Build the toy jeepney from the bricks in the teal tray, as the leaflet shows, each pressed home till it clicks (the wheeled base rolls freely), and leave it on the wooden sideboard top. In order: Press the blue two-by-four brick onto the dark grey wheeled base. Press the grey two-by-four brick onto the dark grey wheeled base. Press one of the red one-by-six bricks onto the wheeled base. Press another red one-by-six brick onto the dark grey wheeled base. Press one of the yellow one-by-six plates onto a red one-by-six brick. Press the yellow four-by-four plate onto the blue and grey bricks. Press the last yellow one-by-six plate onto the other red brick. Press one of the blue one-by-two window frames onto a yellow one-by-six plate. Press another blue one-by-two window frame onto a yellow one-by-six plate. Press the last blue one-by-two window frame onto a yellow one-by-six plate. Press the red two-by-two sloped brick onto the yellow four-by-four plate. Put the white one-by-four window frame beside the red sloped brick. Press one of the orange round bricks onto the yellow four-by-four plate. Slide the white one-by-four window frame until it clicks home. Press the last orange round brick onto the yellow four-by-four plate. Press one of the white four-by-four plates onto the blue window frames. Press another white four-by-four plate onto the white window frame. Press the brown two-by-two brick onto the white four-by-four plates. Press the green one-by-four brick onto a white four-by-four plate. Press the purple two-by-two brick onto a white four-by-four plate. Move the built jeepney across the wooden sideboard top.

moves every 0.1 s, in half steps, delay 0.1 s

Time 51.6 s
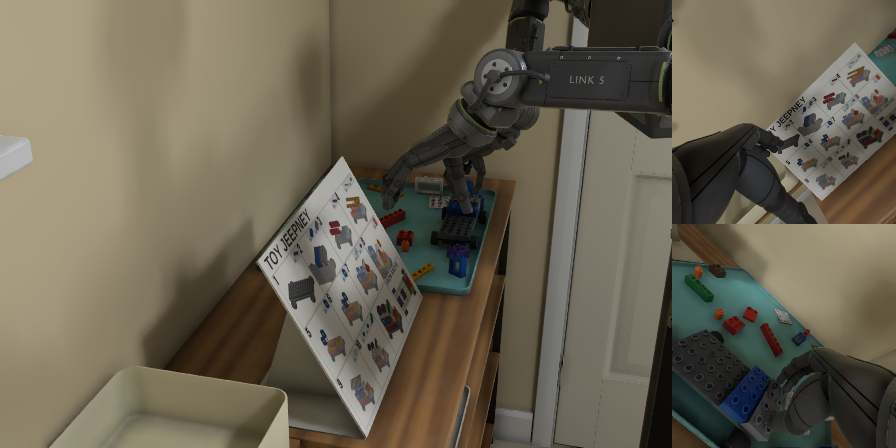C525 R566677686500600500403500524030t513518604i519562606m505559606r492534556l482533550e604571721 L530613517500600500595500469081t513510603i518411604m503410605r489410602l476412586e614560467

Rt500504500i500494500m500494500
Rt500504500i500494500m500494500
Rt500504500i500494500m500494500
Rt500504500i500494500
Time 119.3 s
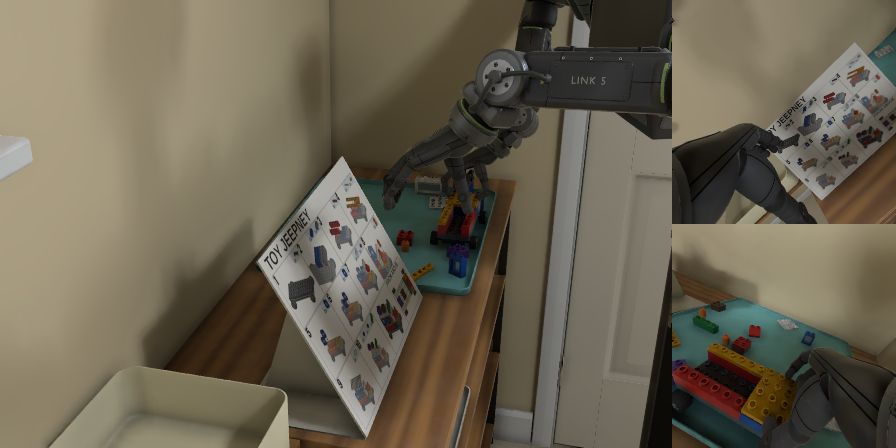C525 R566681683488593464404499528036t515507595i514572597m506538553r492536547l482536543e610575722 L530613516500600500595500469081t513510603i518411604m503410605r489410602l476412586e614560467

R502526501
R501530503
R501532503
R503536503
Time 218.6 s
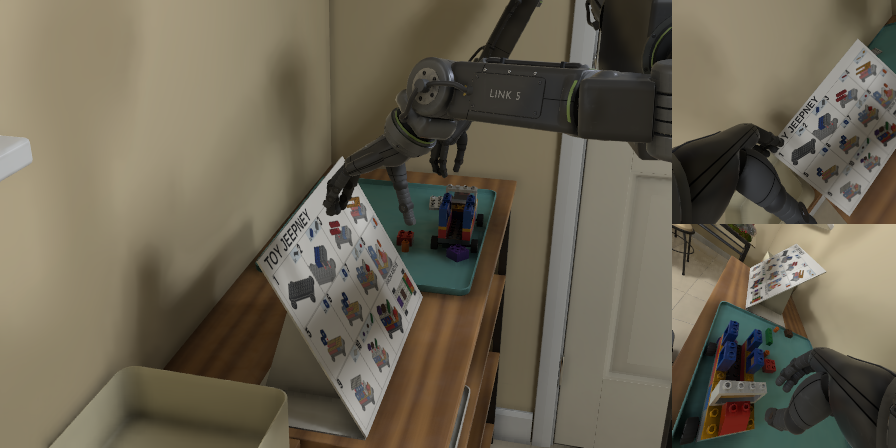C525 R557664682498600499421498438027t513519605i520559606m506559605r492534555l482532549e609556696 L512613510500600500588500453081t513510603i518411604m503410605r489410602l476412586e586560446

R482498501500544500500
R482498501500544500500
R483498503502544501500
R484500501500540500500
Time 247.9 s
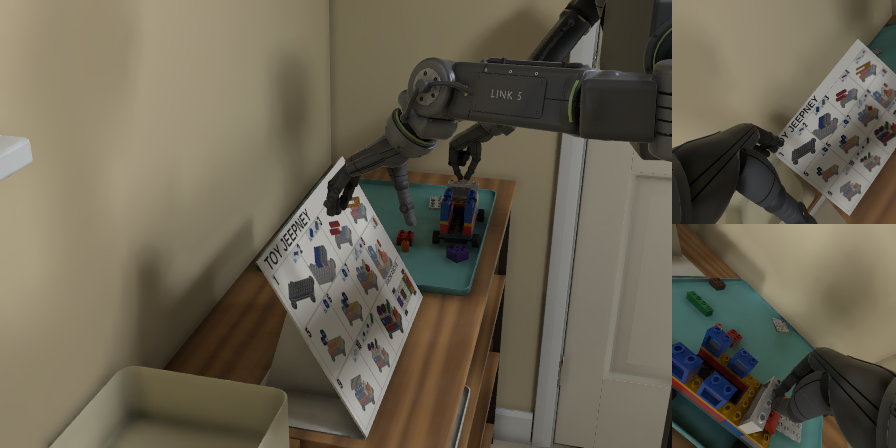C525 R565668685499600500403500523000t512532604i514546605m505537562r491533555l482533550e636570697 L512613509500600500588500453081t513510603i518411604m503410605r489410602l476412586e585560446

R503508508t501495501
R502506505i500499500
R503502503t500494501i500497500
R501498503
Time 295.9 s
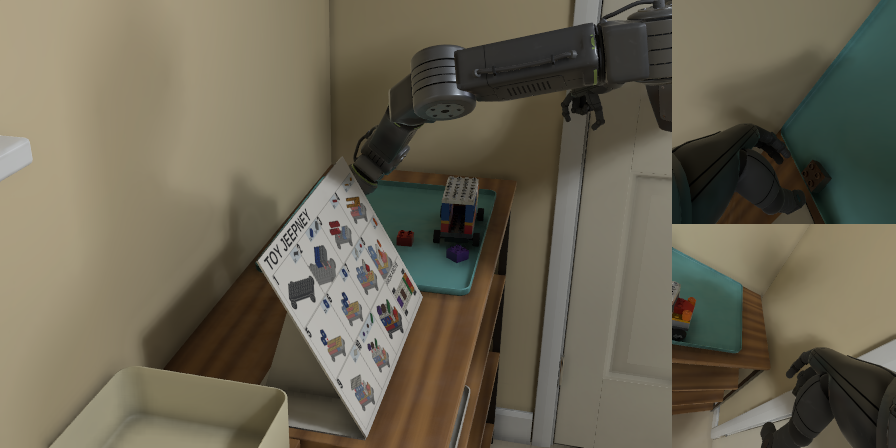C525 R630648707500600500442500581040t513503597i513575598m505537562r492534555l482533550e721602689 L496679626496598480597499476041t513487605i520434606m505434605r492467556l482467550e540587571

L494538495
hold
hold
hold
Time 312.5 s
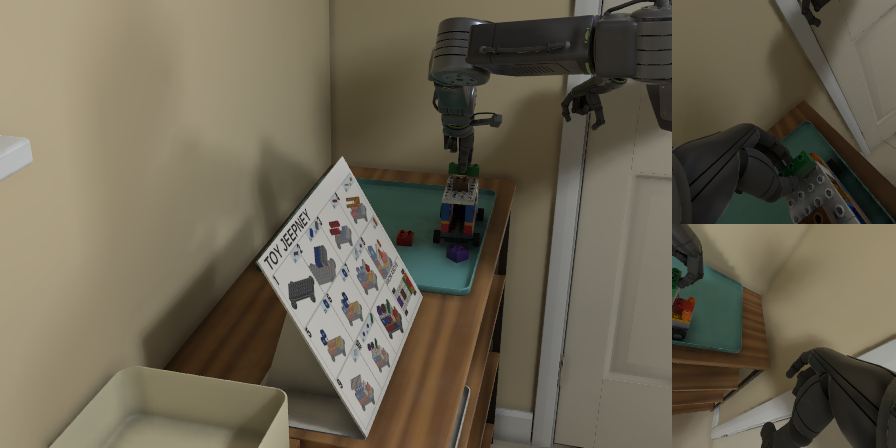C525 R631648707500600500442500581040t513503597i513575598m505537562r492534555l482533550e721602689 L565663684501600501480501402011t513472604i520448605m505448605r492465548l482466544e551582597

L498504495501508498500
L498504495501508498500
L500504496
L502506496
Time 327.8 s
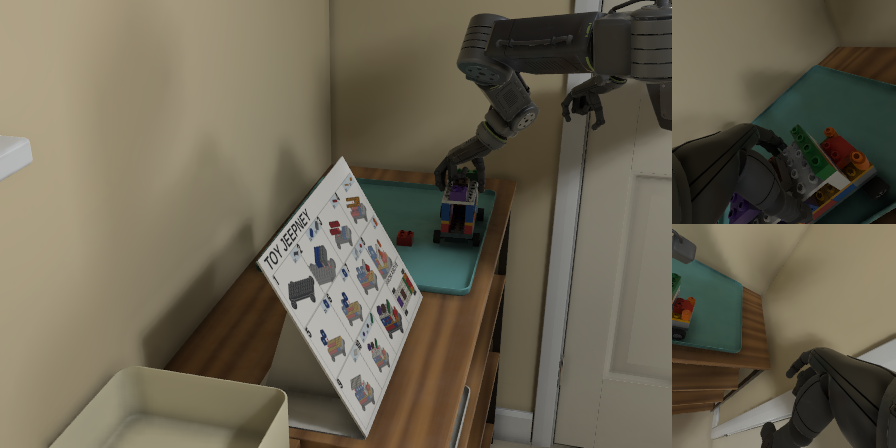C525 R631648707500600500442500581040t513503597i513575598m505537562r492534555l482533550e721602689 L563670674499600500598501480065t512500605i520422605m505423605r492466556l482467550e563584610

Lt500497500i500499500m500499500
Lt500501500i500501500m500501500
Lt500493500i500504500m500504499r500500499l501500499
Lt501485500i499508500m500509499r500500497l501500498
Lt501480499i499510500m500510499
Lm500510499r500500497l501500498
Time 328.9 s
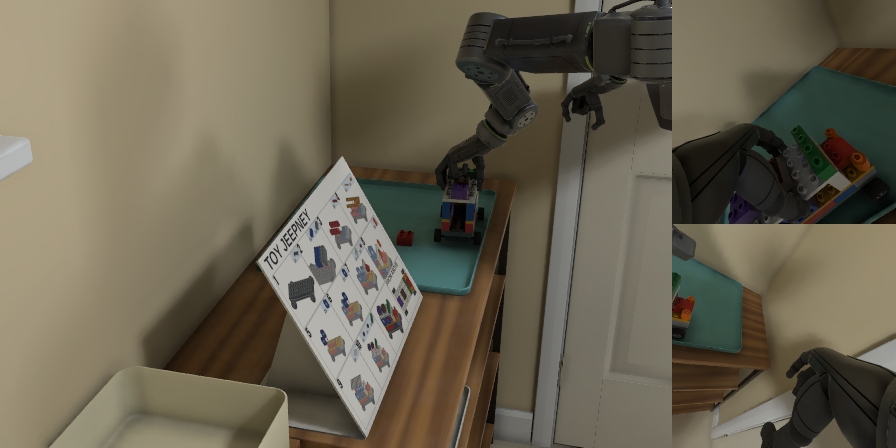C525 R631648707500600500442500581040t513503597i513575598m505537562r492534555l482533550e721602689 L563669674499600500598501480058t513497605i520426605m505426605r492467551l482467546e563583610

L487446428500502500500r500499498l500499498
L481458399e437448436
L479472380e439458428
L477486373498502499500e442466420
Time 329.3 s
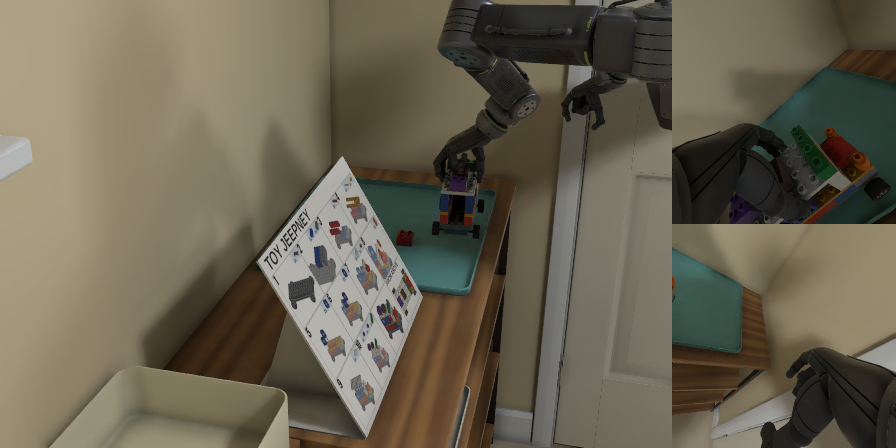C525 R631648707500600500441500581040t513503597i513575598m505537562r492534555l482533550e721602689 L560660661499600501598501479058t513497605i520426605m505426605r492466549l482466544e554575602

L478494371t500480499r500499499l500499499e446474416
L478498371498502499500e451482411
L479500369e459484408
L477500368498502499500e463484404
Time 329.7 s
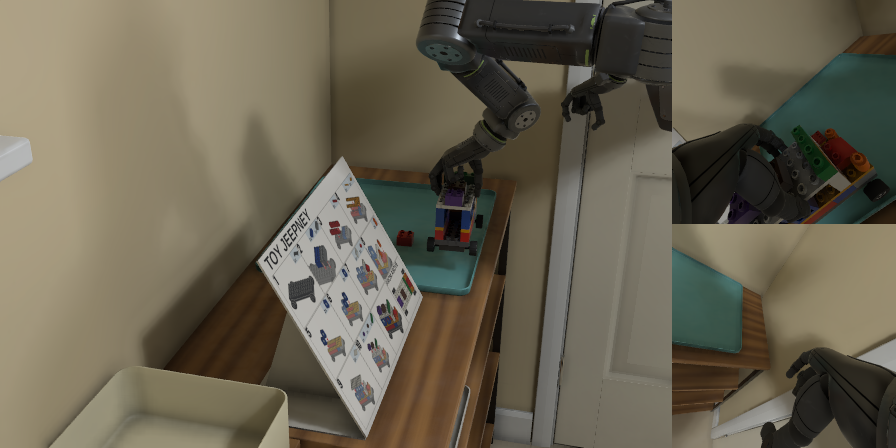C525 R631648707500600500441500581040t513503597i513575598m505537562r492534555l482533550e721602689 L556659639499600501597501478058t513497605i520426605m505426605r492465548l482465543e544570588

L477500368i500510500r500499499e466482396
L477498368498502499500e473484391
L478500371e479492380
L480500372498502499500e488512355
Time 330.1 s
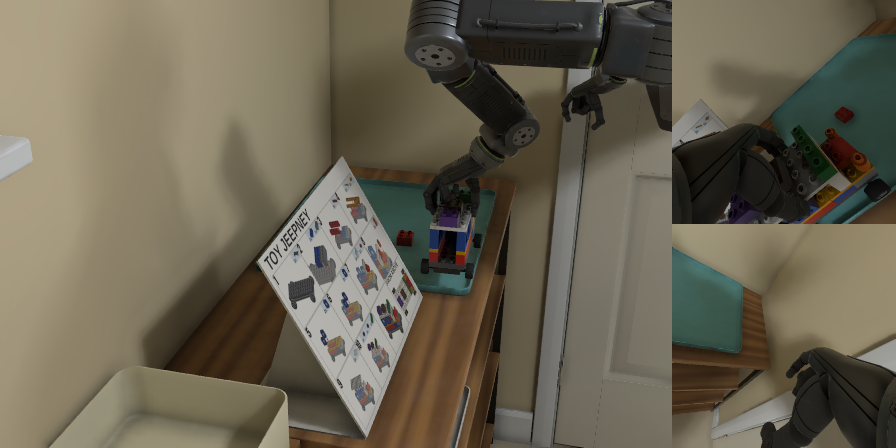C525 R631648707500600500441500581040t513503597i513575598m505537562r492534555l482533550e721602689 L551659616500600501597501476058t512497605i520426605m505426605r492464547l482465543e538567569

L480502372e498528327
L480504372500502500500e523538308
L481510374e544540309
L481522388500502500500e558538337
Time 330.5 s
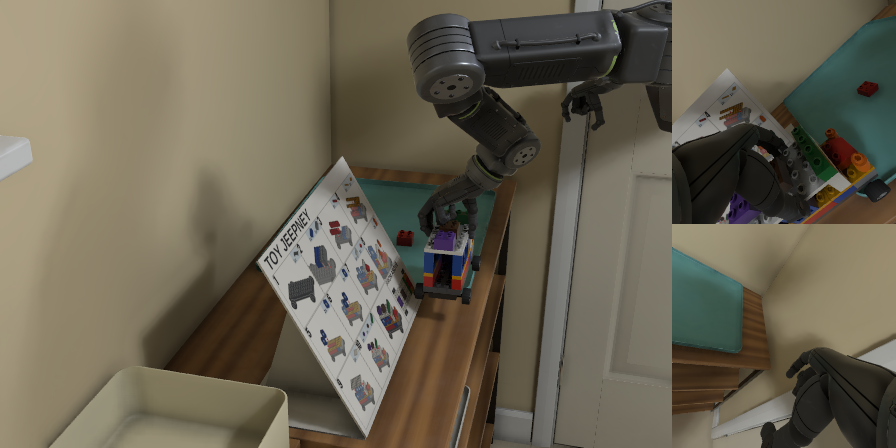C525 R630648707500600500441500581040t513503597i513575598m505537562r492534555l482533550e721602689 L547660594500600501597500475058t512497605i520426605m505426605r492464547l482465543e537571540

L486536407e555532378
L490542440e535526435
L496540471e515524478
L499526493
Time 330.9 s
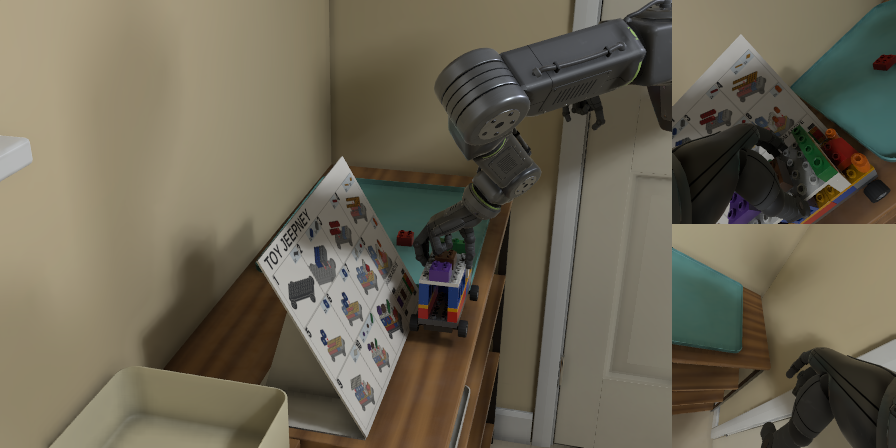C525 R631648707500600500442500581040t513503597i513575598m505537562r492534555l482533550e721602689 L545667579500600500597500474058t512497605i520426605m505426605r492464547l482465543e546577516

L503512499
hold
hold
hold
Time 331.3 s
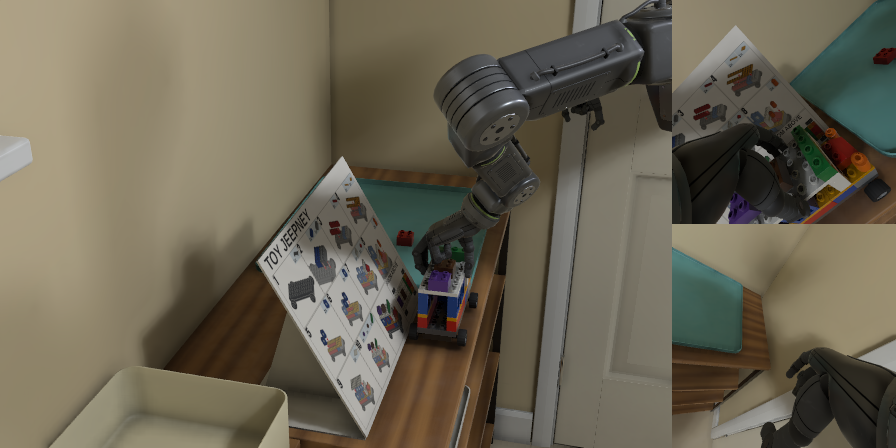C525 R630648707500600500442500581040t513503597i513575598m505537562r492534555l482533550e721602689 L545669579500600500597500474058t512497605i520426605m505426605r492464547l482465543e546579516

hold
hold
L501504498501500503500
L501508498503500503500
L503510497e502512501
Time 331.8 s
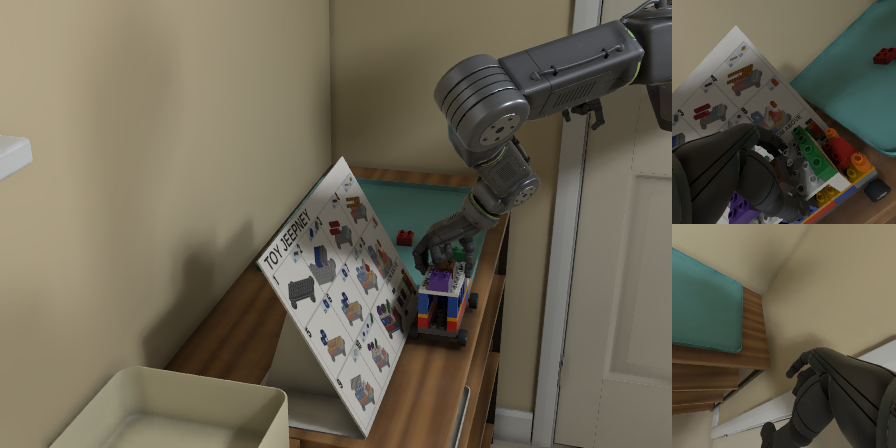C525 R630648707500600500442500581040t513503597i513575598m505537562r492534555l482533550e721602689 L545670578500600501597500474058t512497605i520426605m505426605r492464547l482465543e546579516

L503506499e503510499
Lt502480499e504508495
L501500498
hold
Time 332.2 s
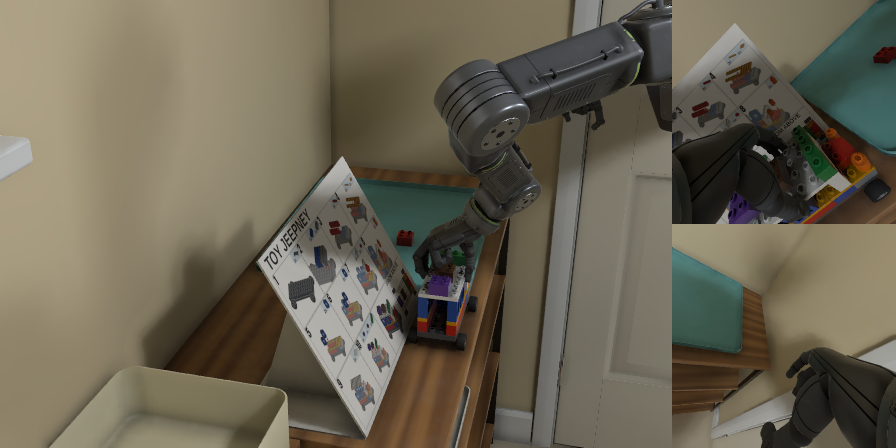C525 R630648707500600500442500581040t513503597i513575598m505537562r492534555l482533550e721602689 L545671578499600502597501474058t512497605i520426605m505426605r492464547l482465543e546581516

hold
L503500499
hold
hold
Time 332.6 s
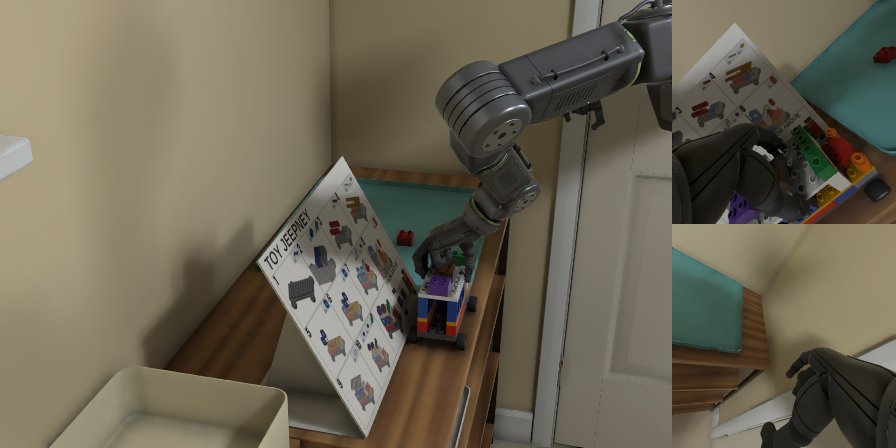C525 R630648707500600500442500581040t513503597i513575598m505537562r492534555l482533550e721602689 L544671578499600502597501474058t513497605i520426605m505426605r492464547l482465543e546581516

hold
hold
L501502498t501490500i500505500m500506500
Lt500501500i500501500m500501500
Li500499500m500499500
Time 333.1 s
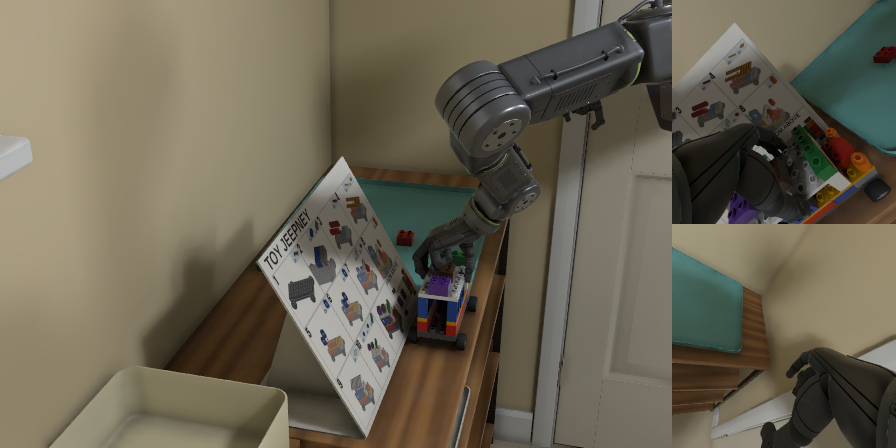C525 R630648707500600500442500581040t513503597i513575598m505537562r492534555l482533550e721602689 L544671578499600502597501474059t513497605i520426605m505425605r492464547l482465543e546581516

Lt500501500i500498500m500498500
L503500499t500501500i500498500m500498500
Lt500502500i500497500m500497500
Lt500507500i500492500m500492500r500500503l500501503
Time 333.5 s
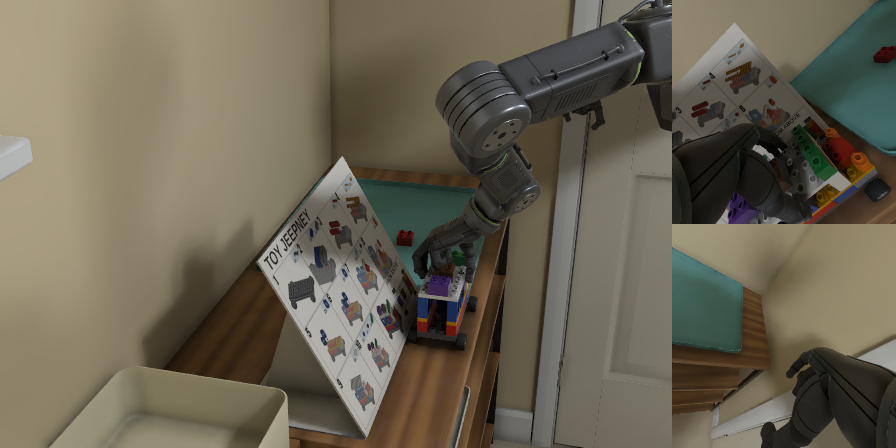C525 R631648707500600500442500581040t513503597i513575598m505537562r492534555l482533550e721602689 L545671578499600501597502474064t513499605i521423605m505423605r492464547l482465543e546581516

Lt500506500r500501504
Lr500502508l500501505
Li499499500r499502507
Lr499500506
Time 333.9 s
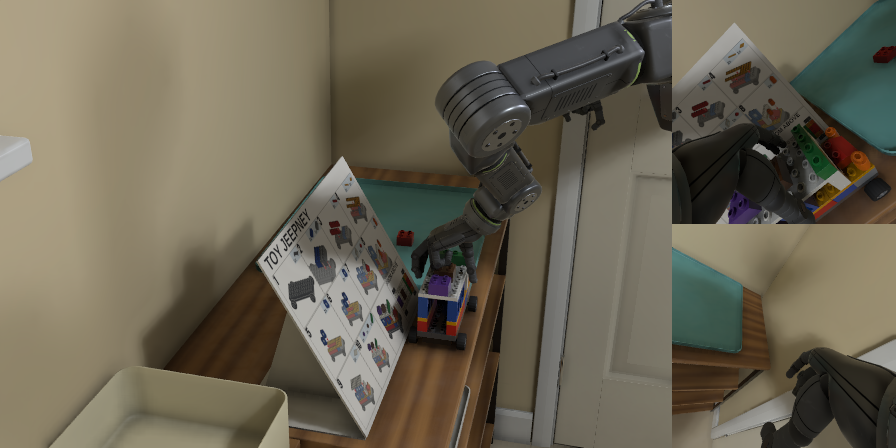C525 R631648707500600500442500581040t513503597i513575598m505537562r492534555l482533550e721602689 L545671578499600501597502474078t512506605i521415605m505416605r492466553l482466547e546581516

Lr499500505l500500501
Lr500500504l500500501
L501500498e503502495
L501490498e509502486
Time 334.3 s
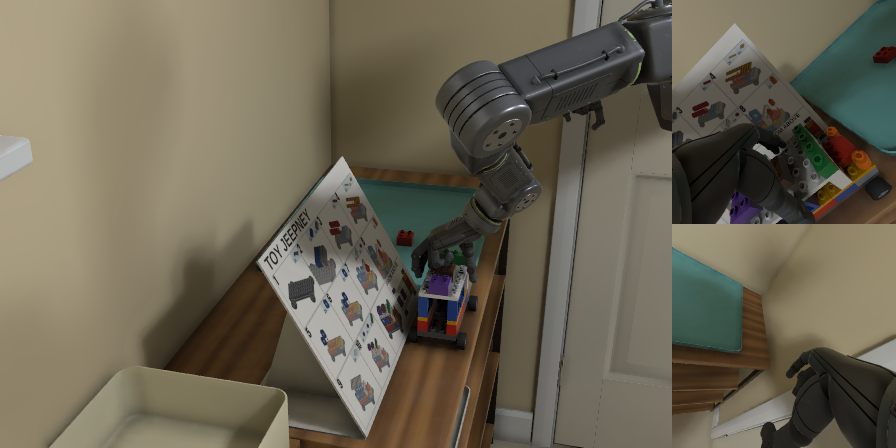C525 R631648707500600500442500581040t513503597i513575598m505537562r492534555l482533550e721602689 L545671578499600501597502474078t512506605i520415605m505415605r491467558l481466549e546581516

L501474498l501501501e514496475
L500448504r500500498
L501420512r500500497
L503412537r500499497
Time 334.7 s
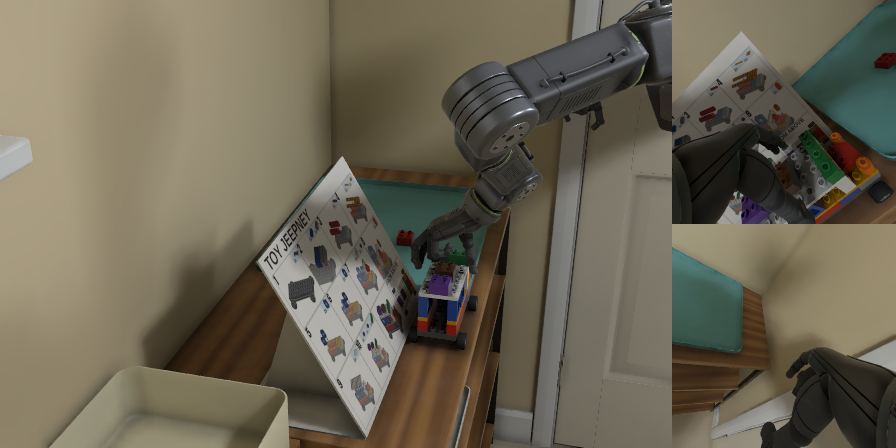C525 R630648707500600500442500581040t513503597i513575598m505537562r492534555l482533550e721602689 L545665579499600501597501474078t513506605i520415605m505415605r491467558l482467550e548580513

L503422570r500500498
L504444601e448498593
L503464618e432474643
L501472622e437452665
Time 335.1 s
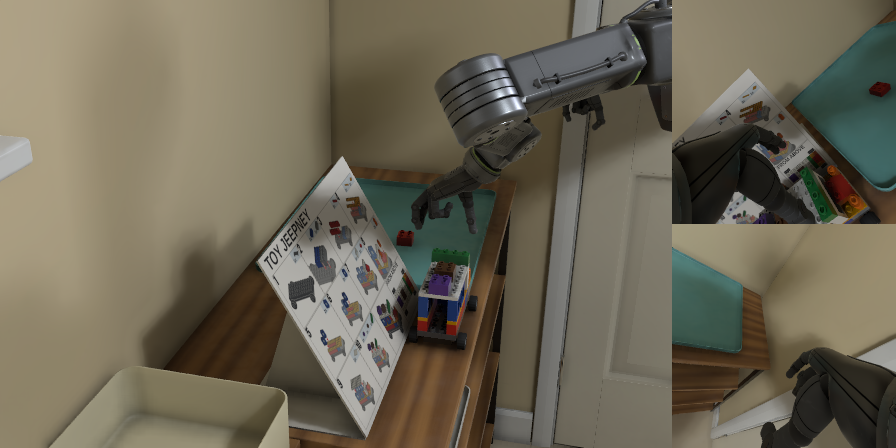C525 R631648707500600500442500581040t513503597i513575598m505537562r492534555l482533550e721602689 L545653592499600502597501474078t513506605i520415605m505415605r491466556l482467550e545578517

L501474622e453446663
L503476616e471460648
L504478610e490468632
L504482597e498472609
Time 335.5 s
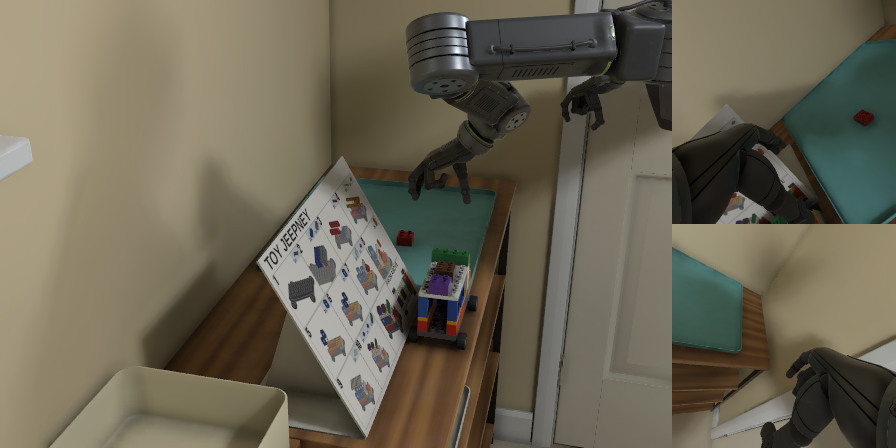C525 R630648707500600500442500581040t513503597i513575598m505537562r492534555l482533550e721602689 L545649614499600501597501474078t513506605i520415605m505415605r491467556l482467550e536571545

L501484578e503478583
L501490551e504480557
L500494524
hold
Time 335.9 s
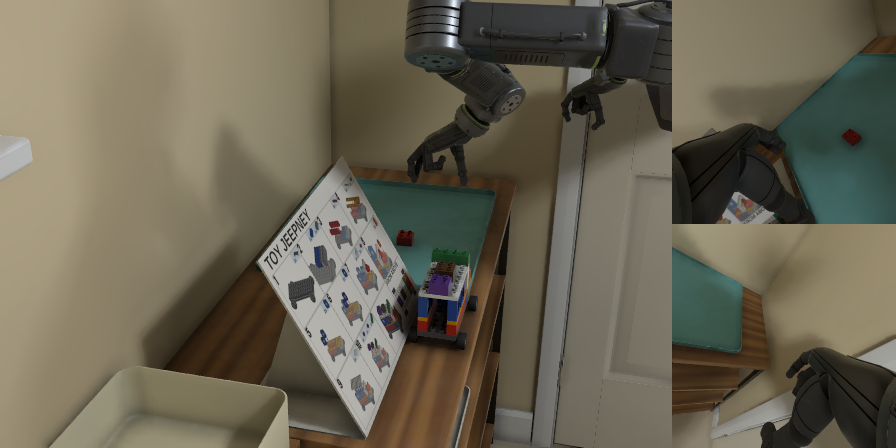C525 R631648707500600500442500581040t513503597i513575598m505537562r492534555l482533550e721602689 L546647627499600501597501474078t513506605i520415605m505415605r491467556l482467550e536566562

hold
L502498496
hold
hold
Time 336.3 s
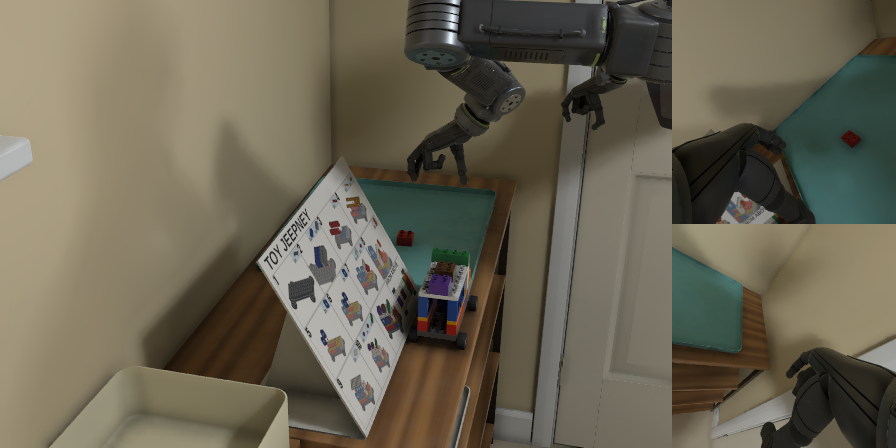C525 R631648707500600500442500581040t513503597i513575598m505537562r492534555l482533550e721602689 L546647627499600501597501474078t513506605i520415605m505415605r491467556l482467550e537565563

hold
hold
hold
hold
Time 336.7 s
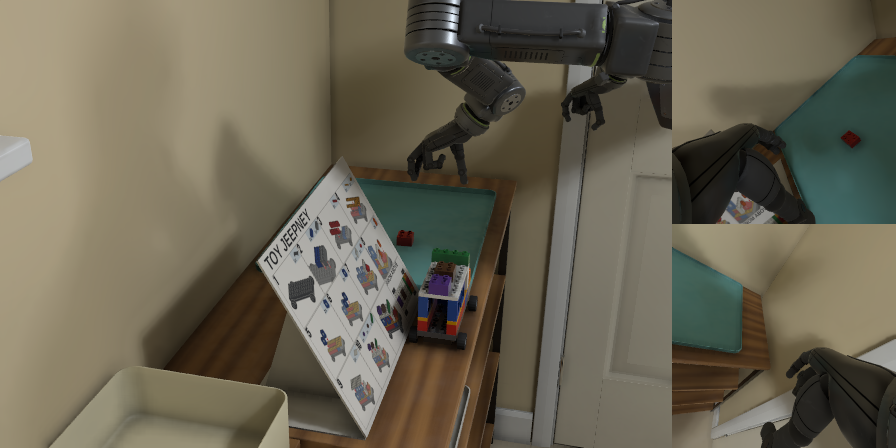C525 R631648707500600500442500581040t513503597i513575598m505537562r492534555l482533550e721602689 L546647627499600502597502474078t513506605i520415605m505415605r491467556l482467550e537565563

hold
hold
hold
hold
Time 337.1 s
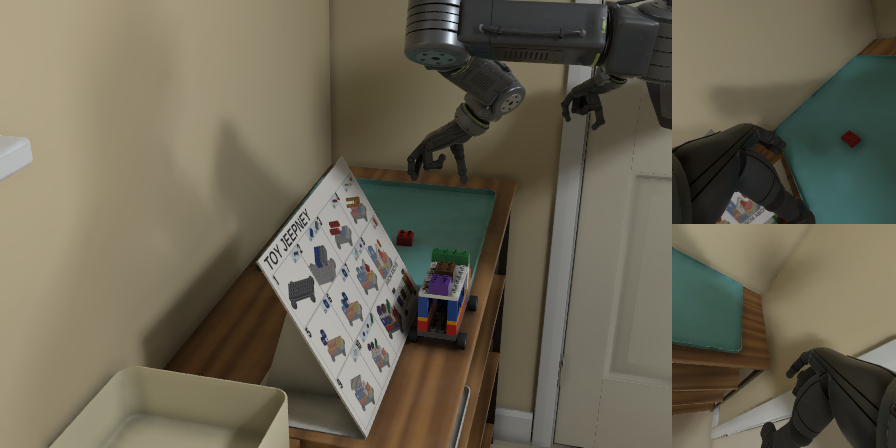C525 R631648707500600500442500581040t513503597i513575598m505537562r492534555l482533550e721602689 L546647627499600502597502474078t513506605i520415605m505415605r491467556l482467550e537565563

done
